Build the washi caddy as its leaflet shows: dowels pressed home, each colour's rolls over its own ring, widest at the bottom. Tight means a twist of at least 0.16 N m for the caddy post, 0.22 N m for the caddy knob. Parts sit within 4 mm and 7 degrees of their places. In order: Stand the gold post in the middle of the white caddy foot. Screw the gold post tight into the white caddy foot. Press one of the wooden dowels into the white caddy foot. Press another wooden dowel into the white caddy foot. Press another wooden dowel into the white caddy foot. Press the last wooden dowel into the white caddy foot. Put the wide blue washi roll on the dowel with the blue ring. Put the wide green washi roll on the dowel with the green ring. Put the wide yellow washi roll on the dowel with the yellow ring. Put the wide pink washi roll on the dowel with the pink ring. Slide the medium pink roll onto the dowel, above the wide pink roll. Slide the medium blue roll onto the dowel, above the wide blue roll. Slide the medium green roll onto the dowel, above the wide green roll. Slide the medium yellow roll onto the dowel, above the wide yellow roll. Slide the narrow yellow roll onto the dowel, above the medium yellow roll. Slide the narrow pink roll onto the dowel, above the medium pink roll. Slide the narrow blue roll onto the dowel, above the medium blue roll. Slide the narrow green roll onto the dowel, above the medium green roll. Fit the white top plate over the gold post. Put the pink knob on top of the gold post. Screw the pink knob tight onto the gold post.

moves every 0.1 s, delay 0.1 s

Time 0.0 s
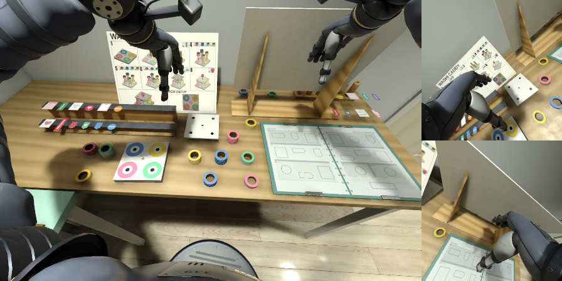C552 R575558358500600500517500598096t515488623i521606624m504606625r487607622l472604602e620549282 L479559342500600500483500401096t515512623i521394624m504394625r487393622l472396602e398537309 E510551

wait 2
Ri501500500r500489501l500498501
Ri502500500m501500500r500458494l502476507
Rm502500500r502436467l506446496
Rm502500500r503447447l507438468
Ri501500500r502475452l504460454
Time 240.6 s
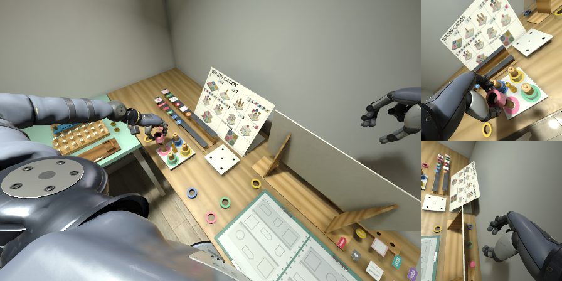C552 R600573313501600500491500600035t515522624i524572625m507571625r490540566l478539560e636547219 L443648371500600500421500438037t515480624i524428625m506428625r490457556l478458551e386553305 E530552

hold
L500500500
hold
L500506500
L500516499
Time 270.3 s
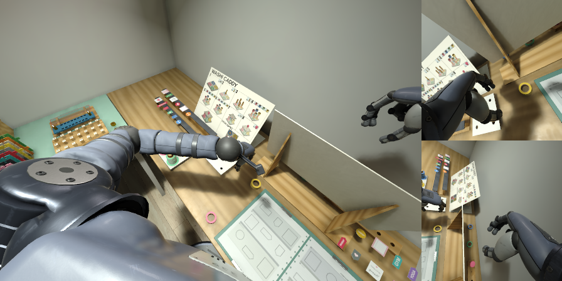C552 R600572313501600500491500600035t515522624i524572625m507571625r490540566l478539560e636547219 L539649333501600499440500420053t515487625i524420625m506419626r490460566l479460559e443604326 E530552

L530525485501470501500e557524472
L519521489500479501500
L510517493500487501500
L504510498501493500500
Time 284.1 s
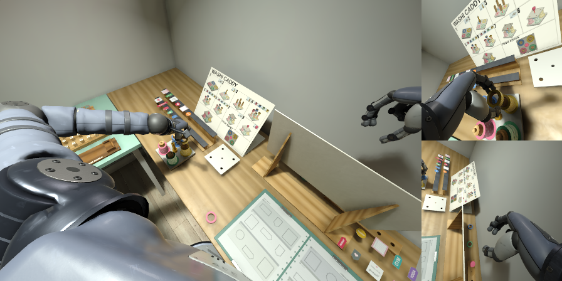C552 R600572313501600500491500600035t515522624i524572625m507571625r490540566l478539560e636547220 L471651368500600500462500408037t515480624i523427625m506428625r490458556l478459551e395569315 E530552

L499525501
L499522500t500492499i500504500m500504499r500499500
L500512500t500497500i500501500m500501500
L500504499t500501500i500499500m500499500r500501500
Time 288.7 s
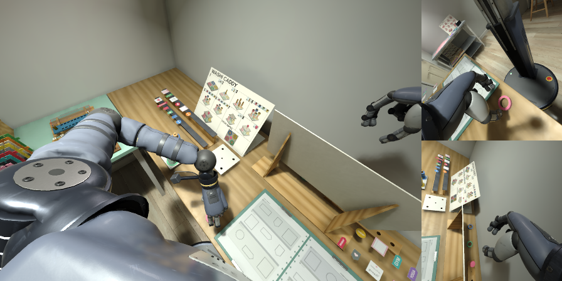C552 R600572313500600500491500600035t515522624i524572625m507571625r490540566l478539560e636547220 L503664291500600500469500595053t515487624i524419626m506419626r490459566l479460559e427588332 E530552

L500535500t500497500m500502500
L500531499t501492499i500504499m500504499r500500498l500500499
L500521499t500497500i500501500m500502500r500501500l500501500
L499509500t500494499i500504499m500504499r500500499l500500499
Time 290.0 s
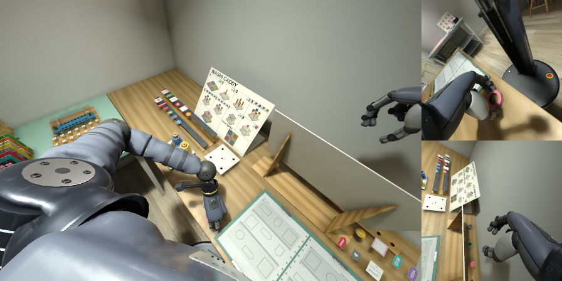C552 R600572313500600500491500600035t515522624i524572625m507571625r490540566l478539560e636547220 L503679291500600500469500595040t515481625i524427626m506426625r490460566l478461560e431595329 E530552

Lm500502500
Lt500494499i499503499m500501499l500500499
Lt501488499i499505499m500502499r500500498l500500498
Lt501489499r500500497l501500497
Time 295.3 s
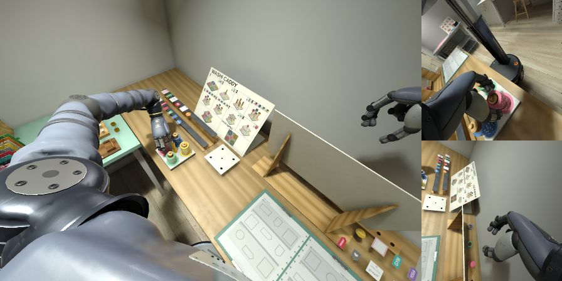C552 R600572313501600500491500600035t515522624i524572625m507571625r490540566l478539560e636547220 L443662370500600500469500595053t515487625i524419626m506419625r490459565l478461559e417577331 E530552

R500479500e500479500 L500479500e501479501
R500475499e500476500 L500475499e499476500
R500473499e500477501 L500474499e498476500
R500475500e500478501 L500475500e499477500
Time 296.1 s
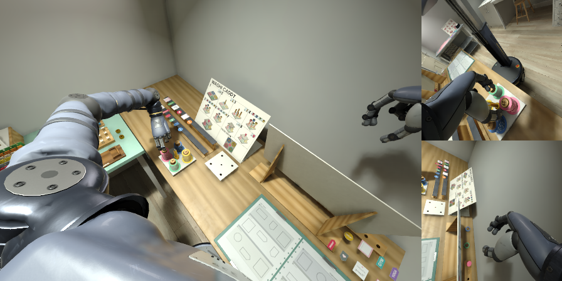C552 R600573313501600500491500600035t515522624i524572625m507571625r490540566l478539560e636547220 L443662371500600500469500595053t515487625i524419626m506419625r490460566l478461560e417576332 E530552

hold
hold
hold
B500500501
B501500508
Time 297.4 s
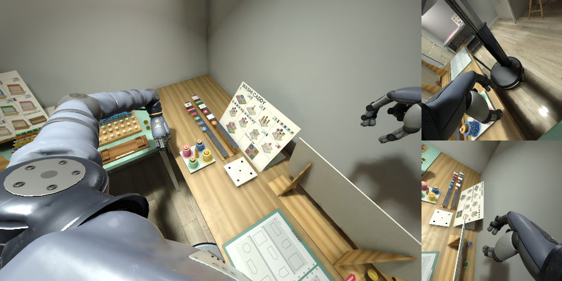C552 R600573313500600500491500600035t515522624i524572625m507571625r490540566l478539560e636547220 L442662370500600500469500595053t515487625i524419626m506419625r490460566l478461560e417576331 E530552

B506501577
B507501579
R499499500 B507501579
B507501579
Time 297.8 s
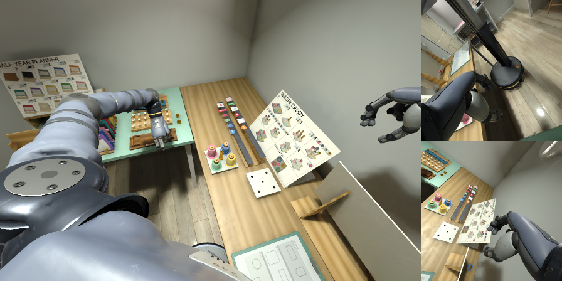C552 R600573313500600500491500600035t515522624i524572625m507571625r490540566l478539560e636547224 L442662370500600500469500595053t515487625i524419626m506419625r490460566l478461560e414576329 E530552

B507501578
B506501575
B506501570
B506500565
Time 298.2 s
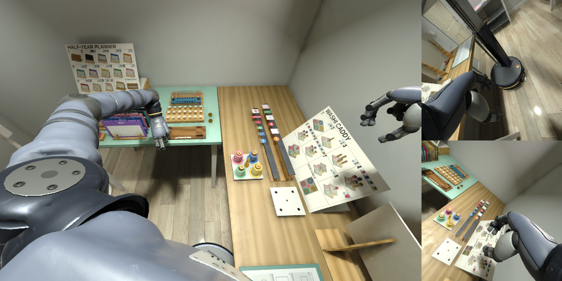C552 R600573314500600500491500600035t515522624i524572625m507571625r490540566l478539560e636547224 L442662370500600500469500595053t515487625i524419626m506419625r490460566l478461560e414576329 E530552

B505500559
B504500552
L501499499 B503500543
B503500533
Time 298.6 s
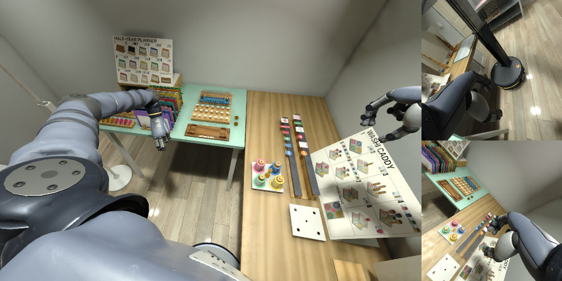C552 R600573314501600500491500600035t515522624i524572625m507571625r490540566l478539560e636547220 L442662370500600500469500595053t515487625i524419626m506419625r490460566l478461560e417576331 E530552

R501500498 L501499500 B502500524
B501500515
R502500498 L503500500500501500500
L502499499
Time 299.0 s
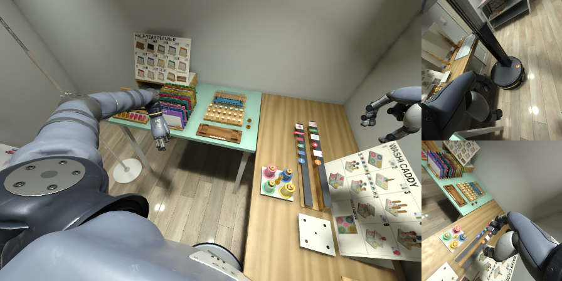C552 R600573313501600500491500600035t515522624i524572625m507571625r490540566l478539560e636547220 L442662371500600500469500595053t515487625i524419626m506419625r490460566l478461560e417576331 E530552

L501499499
hold
hold
hold
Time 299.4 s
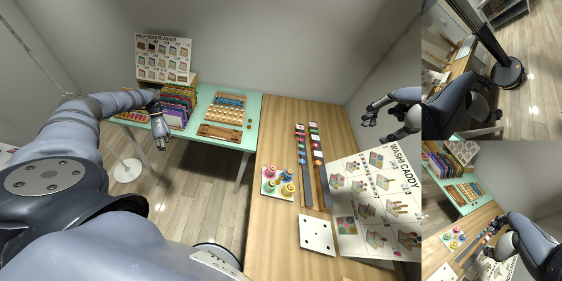C552 R600573313500600500491500600035t515522624i524572625m507571625r490540566l478539560e636547220 L443661371500600500469500595053t515487625i524419626m506419625r490460566l478461560e417576332 E530552

E496500
E479499
E450498
E416497
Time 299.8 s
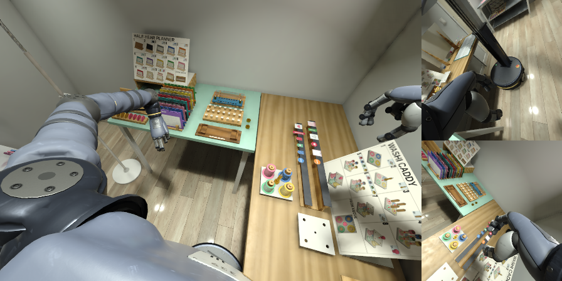C552 R598573315501600500489500599035t515522624i524572625m507571625r490540566l478539560e636547223 L439662369500600500467500594053t515487625i524419626m506419625r490460566l478461560e415576329 E529552

E386496
E366496
E359496
E364496
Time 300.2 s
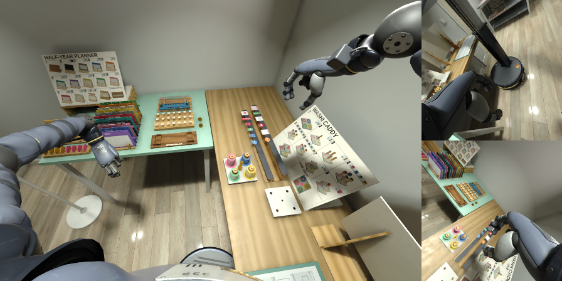C551 R554573347500600500448500586035t515522624i524572625m507571625r490540566l478539560e627547279 L387662329500600500431500572053t515487625i524419626m506419625r490460566l478461560e381576283 E504551

E382496
E411497
E446498
hold
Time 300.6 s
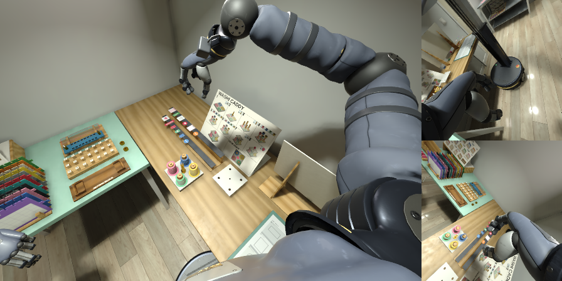C550 R487573356500600501412500547035t515522624i524572625m507571625r490540566l478539560e585547335 L353662256500600500403500526053t515487625i524419626m506419625r490460566l478461560e372577213 E473550

hold
hold
hold
hold
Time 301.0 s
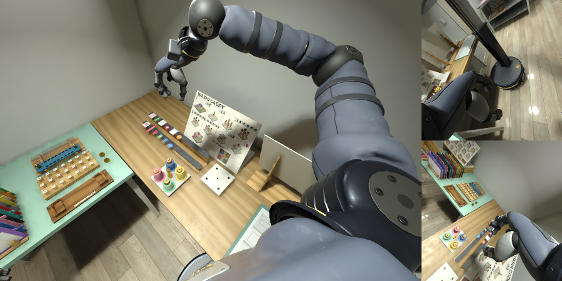C550 R475573354500600501408500539035t515522624i524572625m507571625r490540566l478539560e575547342 L351662242500600500402500517053t515487625i524419626m506419625r490460566l478461560e374577201 E468550

hold
R506504501500505499500t500495500i500504500m499505500
R514508502499511498500t500491500i500509500m499510500
R525514503498519497500t500491500i500508500
R534520504497527496500
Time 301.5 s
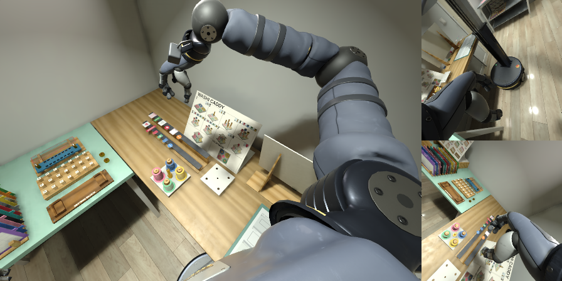C550 R480576355502600499413502549046t515517624i524578625m506578625r490540566l478539560e577548342 L351662242500600500401500517053t515487625i524419626m506419625r490460566l478461560e374577201 E468550

R543526506495534495500
R549530508494538495500
R552532508493540496500
R552533508493540497500
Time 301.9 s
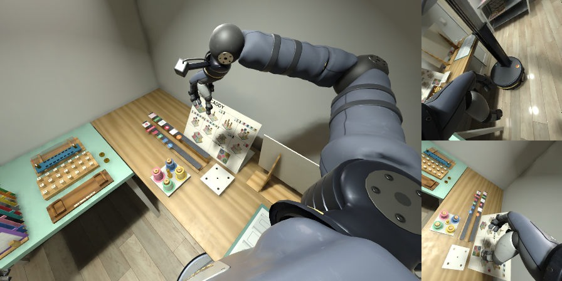C550 R499587358505599489450512586053t515513624i524581625m506581625r490540566l478539560e587550337 L351662242500600500401500517053t515487625i524419626m506419625r490460566l478461560e374577201 E468550

R552534508493540497500
R552534507493539498500e525505483
R552534507494538500500e525503480
R552534507495538500500
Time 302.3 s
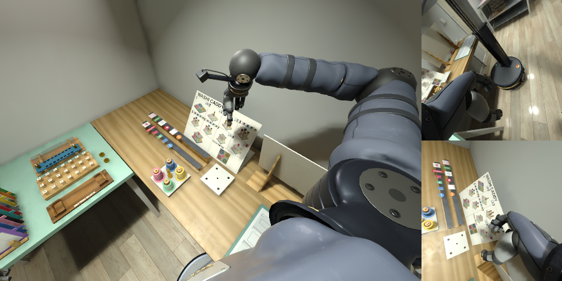C550 R521602360497597477507523597053t515513624i524581625m506581625r490540566l478539560e599554330 L351662242500600500401500517053t515487625i524419626m506419625r490460566l478461560e374577201 E468550

R552535506496537501500
R551537506497535501500
R549538505497533501500
R548539504498532501500
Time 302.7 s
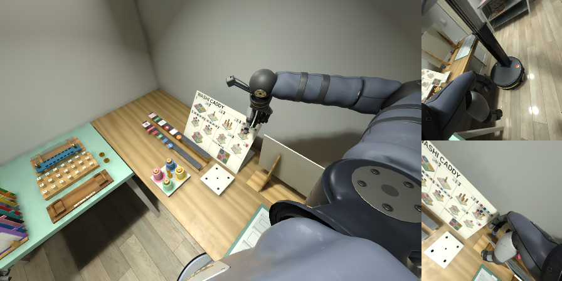C550 R546620363481596477561530574053t515513624i524581625m506581625r490540566l478539560e611555318 L351662242500600500401500517053t515487625i524419626m506419625r490460566l478461560e374577201 E468550

R546541504500530501500
R544542502501528500500
R542544500501526500500
R540546499501523501500
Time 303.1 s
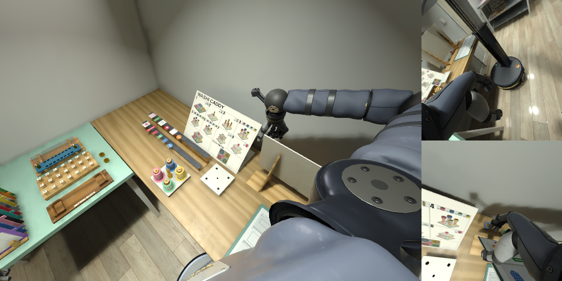C550 R563636365473595487584530545053t515513624i524581625m506581625r490540566l478539560e615555314 L351662242500600500401500517053t515487625i524419626m506419625r490460566l478461560e374577201 E468550

R536549497501520501500
R532551494502517500500
R528552493502514500500
R524550493502512499500
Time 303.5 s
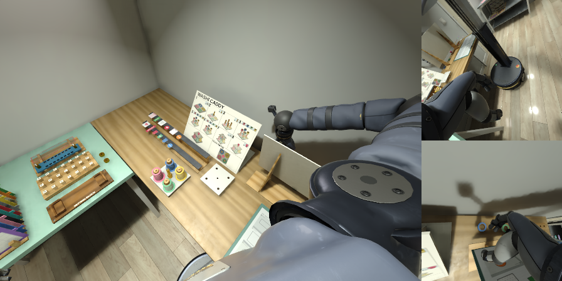C550 R580661363469595498593531518053t515513624i524581625m506581625r490540566l478539560e614558314 L351662242500600500401500517053t515487625i524419626m506419625r490460566l478461560e374577201 E468550

R517540494501509498500
R511528497500506497500
R505514499500503497500e492505509
hold
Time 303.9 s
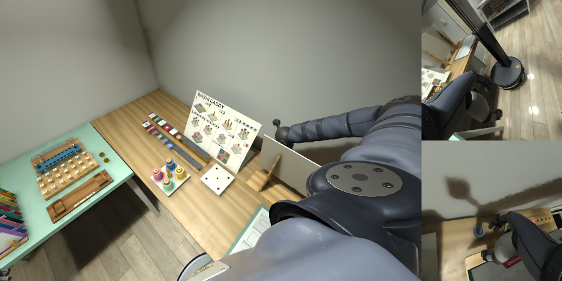C550 R585675361472596501596528509053t515513624i524581625m506581625r490540566l478539560e610563318 L351662242500600500401500517053t515487625i524419626m506419625r490460566l478461560e374577201 E468550

hold
R500500499
R501501500
R503506502500502499500
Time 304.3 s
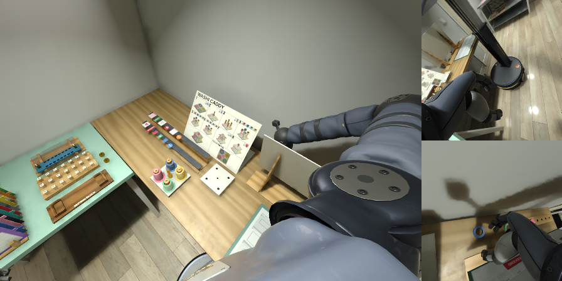C550 R585675362472596502596527509053t515513624i524581625m506581625r490540566l478539560e610562319 L351662242500600500401500517053t515487625i524419626m506419625r490460566l478461560e374577201 E468550

R504511504499503497500
R505515506499503495500
R505516506499503495500
R504516504498503495500
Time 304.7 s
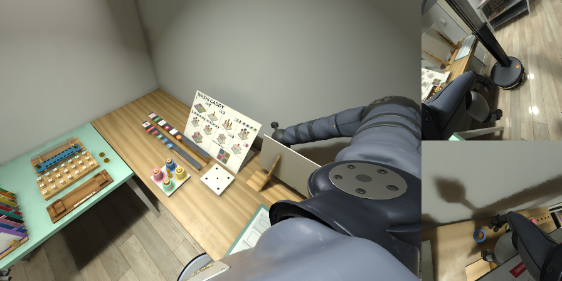C550 R587680364477597502597523505053t515513624i524581625m506581625r490540566l478539560e607566322 L351662242500600500402500517053t515487625i524419626m506419625r490460566l478461560e374577201 E468550

R504517503498503495500
R503517503498503495500
R502518503498502494500
R500518502496501494500
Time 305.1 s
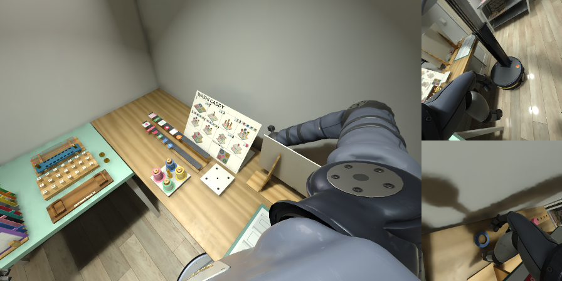C550 R589688365485599499599515500053t515513624i524581625m506581625r490540566l478539560e600572326 L351662242500600500402500517053t515487625i524419626m506419625r490460566l478461560e374577201 E468550

R499518501495501494500t500503500i500498500m500497500
R499516501494501494500t500507500i500497500m500498500
R499514501494501495500t500502500i500498500
R499508500t500508499i500496500m500497500r500500499l501500499
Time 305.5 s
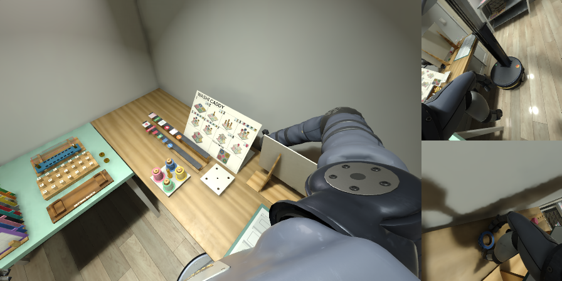C550 R589695366493599491600506497048t515517624i524579625m506579625r490540566l478539560e591580330 L351662242500600500401500517053t515487625i524419626m506419625r490460566l478461560e374577201 E468550

Rt500498500i500500501m500499500r500500501l501500500
R500501500500500500500i500500501
Ri500501500r500500501
hold
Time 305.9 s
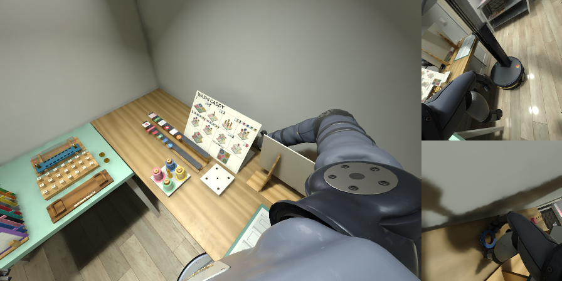C550 R589696366495599490600505497046t515516624i524577626m506578625r490540566l479539560e589582331 L351662242500600500401500517053t515487625i524419626m506419625r490460566l478461560e374577201 E468550

Rt500504500i500495499m501497500
Rt500505500i500495500m501496500
Rt500505500
Rt500504500i500496500m500496500
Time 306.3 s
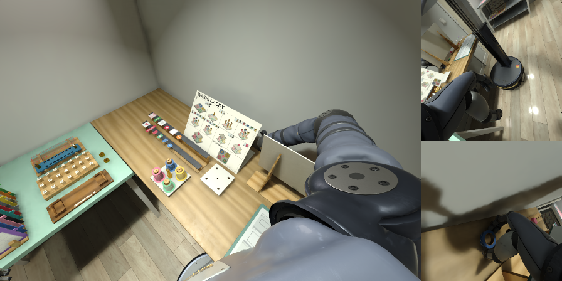C550 R589696366495599490600504497041t515519624i524575625m507575625r490540566l479539560e588582330 L351662242500600500401500517053t515487625i524419626m506419625r490460566l478461560e374577201 E468550

Rt500499500i500501500m500496501
hold
Rt500504500i500498500m499500500r500500499
Rt500510499i499495500m500499499r500500497l500501498
Rt501514498i499493499m500498498l500500497
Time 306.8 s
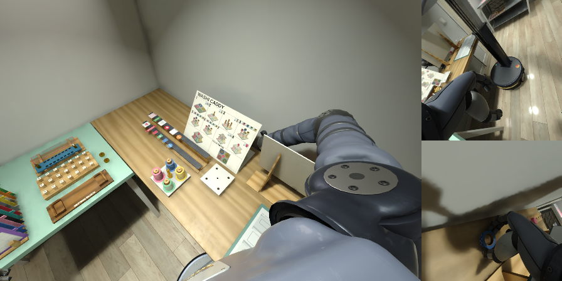C550 R589696366495599490600504497041t515518624i524575625m507572626r490540566l479539560e588582330 L351662242500600500402500517053t515487625i524419626m506419625r490460566l478461560e374577201 E468550

Rt501511498m500495498r500500497l501500497
R499501500t501511498i499492499m500493498r500500497l501500497
Rr500500497
Rm500494499r500500497l500500498
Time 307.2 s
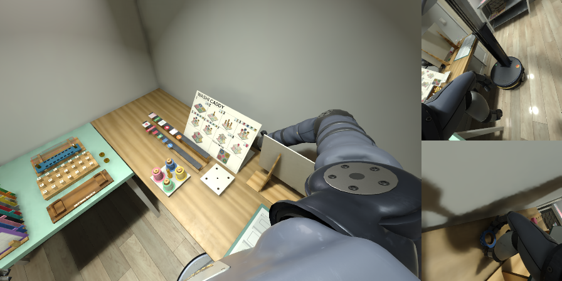C550 R589696366495599490600504497037t515521624i524574625m506573625r490540563l479539556e588582330 L351662242500600500401500517053t515487625i524419626m506419625r490460566l478461560e374577201 E468550

R499499500501500501500r500500497l500500498
R500492500504499503500
R502482499507499506500r500501497l500501498
R502476498507499507500
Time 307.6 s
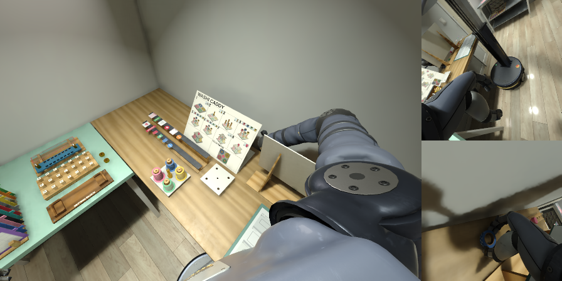C550 R589695365494599492600506497037t515521624i524573626m507573625r490540559l479539554e591581330 L351662242500600500401500517053t515487625i524419626m506419625r490460566l478461560e374577201 E468550

R501473497506499506500
R498469497505498506500r500501499l500501499
R495464496504497506500
R490459497502497505500
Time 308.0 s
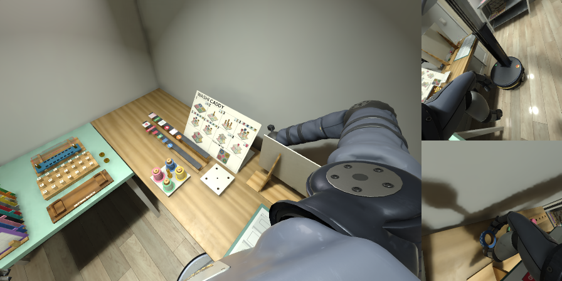C550 R588681365483599502599517501037t515521624i523573626m507573625r490541557l478541552e605567323 L351662242500600500401500517053t515487625i524419626m506419625r490460566l478461560e374577201 E468550

R485454499499497504500r499501499l500501499
R477451501496498502500
R470450503493498500500
R461453506491496498500r500502499
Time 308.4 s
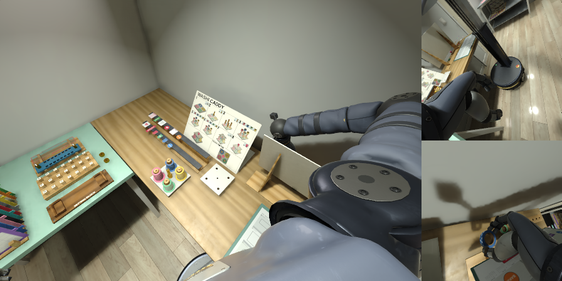C550 R582663364479598501598521504037t515521624i524573626m507573625r490542556l478542551e610561318 L351662242500600500401500517053t515487625i524419626m506419625r490460566l478461560e374577201 E468550

R455458507492494497500e483498519
R450466506494490496500
R448473505496487496500
R448482504498485496500
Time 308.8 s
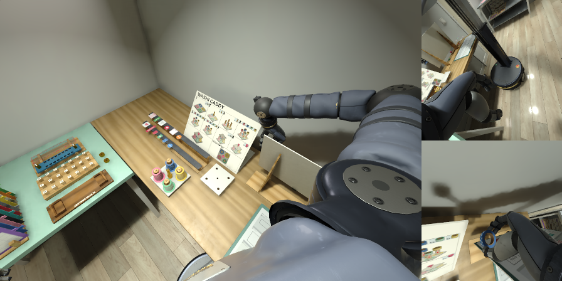C550 R564645366483598489598518512037t515521624i524573626m507573625r490543556l478542551e605560324 L351662242500600500401500517053t515487625i524419626m506419625r490460566l478461560e374577201 E468550

R447488504500484496500
R444493505501482497500
R440497506501481497500e455506525
R438502507502482498500e452504523
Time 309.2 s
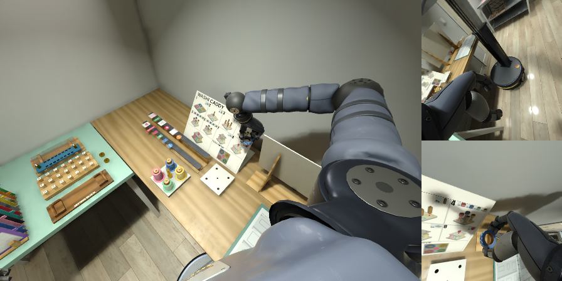C550 R537639368494599485591512539037t515521624i524573626m506573625r490543556l478542551e584563338 L351662242500600500402500517053t515487625i524419626m506419625r490460566l478461560e374577201 E468550

R438506507501483499500
R439510507501485499500
R440514505501487500500
R441517503500489500500
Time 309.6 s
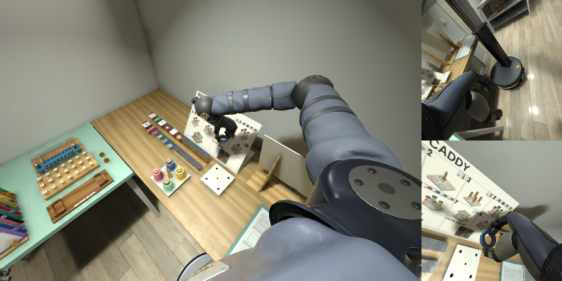C550 R510642371500599486580509560037t515521624i524573626m507573625r490543556l478542551e562567345 L351662242500600500402500517053t515487625i524419626m506419625r490460566l478461560e374577201 E468550

R442520500500489500500e446513502
R442521498501489500500e445511498
R442522496502490500500e445513493
R443523493502490500500e445516488
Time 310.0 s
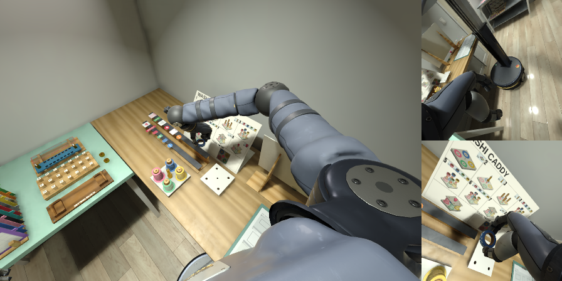C550 R488649371502599485570509571037t515521624i524573626m507573625r490543556l478542551e543572345 L351662242500600500402500517053t515487625i524419626m506419625r490460566l478461560e374577201 E468550

R445524491502489499500e447518482
R446525491502490500500e446517477
R448526491502491500500
R460524493502492500500
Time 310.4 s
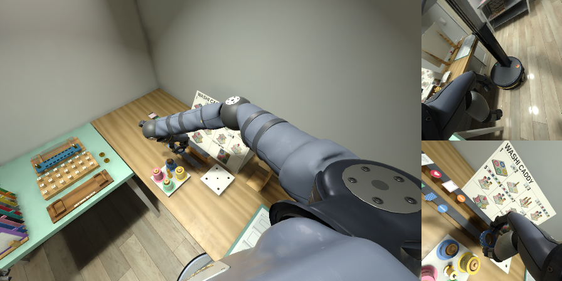C550 R463660368506599488558506581037t515521624i524573626m507573625r490543556l478542551e518579337 L351662242500600500401500517053t515487625i524419626m506419625r490460566l478461560e374577201 E468550

R473519494502495500500
R488511498
R498504500501499501500
R502501501
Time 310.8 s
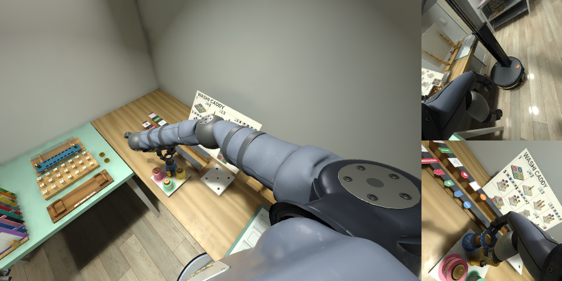C550 R450668366507599491552504586037t515521624i524573626m507573625r490543556l478542551e505585327 L351663242500600500401500517053t515487625i524419626m506419625r490460566l478461560e374577201 E468550

hold
hold
hold
R497506500500499501500
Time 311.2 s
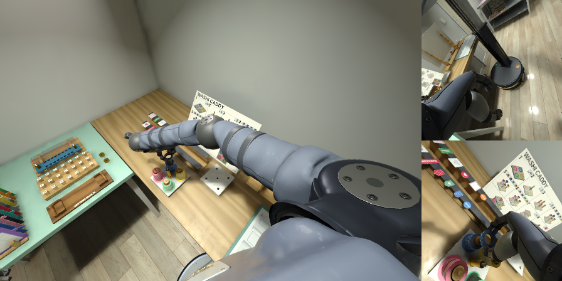C550 R450668366507599491551504586037t515521624i524573626m506573625r490543556l478542551e504585327 L351662242500600500401500517053t515487625i524419626m506419625r490460566l478461560e374577201 E468550

R496513500501498501500
R497517500501498501500
R499517500501498501500
R500517500501498501500
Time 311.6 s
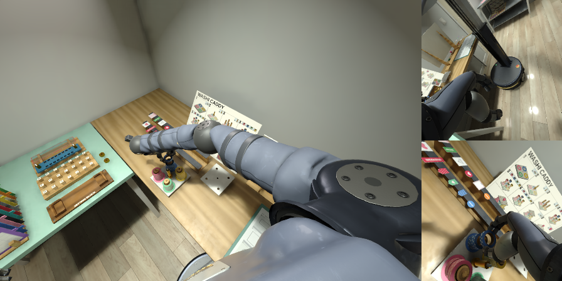C550 R449673366506599492549504587037t515521624i524573626m507573625r490543556l478542551e502588324 L351662242500600500402500517053t515487625i524419626m506419625r490460566l478461560e374577201 E468550

R500515499500498501500t500509499i500495499m500496499e501512492
R501508500t500503500i500498500m500499500e503510495
Rt500499500i500501500m500501500e503506498
R501500501t500498500i500503500m500502500
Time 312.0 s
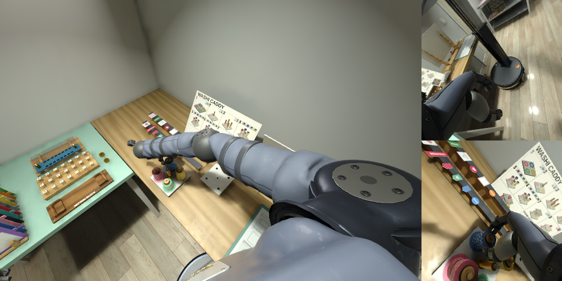C550 R449679366505600492547505588038t514520625i524574626m507573625r490543556l478542551e502593321 L351662242500600500402500517053t515487625i524419626m506419625r490460566l478461560e374577201 E468550

Rt500497500i500504500m500504500
Rt500496500i500504500m500504500
Rt500494500i500505500m500506500r500498504l500498504
Rl500499503
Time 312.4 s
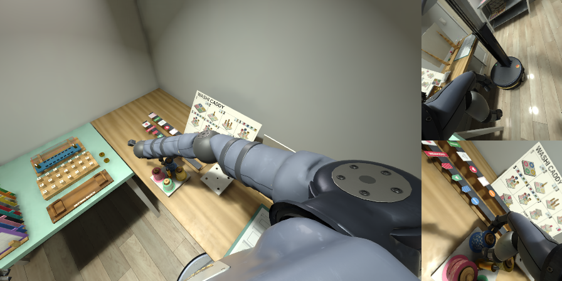C550 R449679366505600492547505588045t514517625i524577626m507577625r490543556l478542551e502593320 L351662242500600500401500517053t515487625i524419626m506419625r490460566l478461560e374577201 E468550

Rr500498507l501498506
Rr500499504
Rt501500500l500500503
Rr500500502l500500502
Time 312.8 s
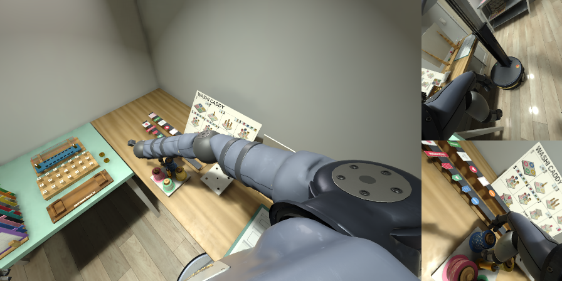C550 R449679366505600492547505588053t514513625i524581626m507581625r490541562l479540556e502593320 L351662242500600500401500517053t515487625i524419626m506419625r490460566l478461560e374577201 E468550

Rr500500502l500500502
Rr500500502
Rr500500502
R500498500
R502486500
R506473501500501500500
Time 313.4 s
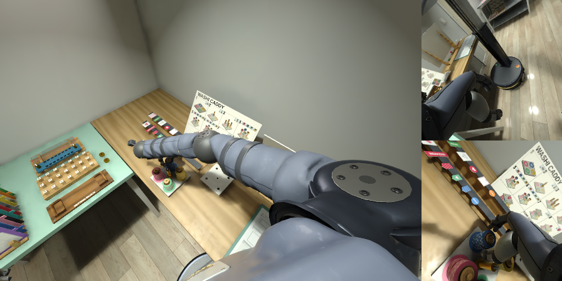C550 R449678366505600492547505588053t515513625i524581626m507581625r490541565l478540559e504592323 L351662242500600500401500517053t515487625i524419626m506419625r490460566l478461560e374577201 E468550

R520465503499505500500
R534462504497509500500r500499501
R545462505497511500500e547478532
R552465504497511500500e552480527
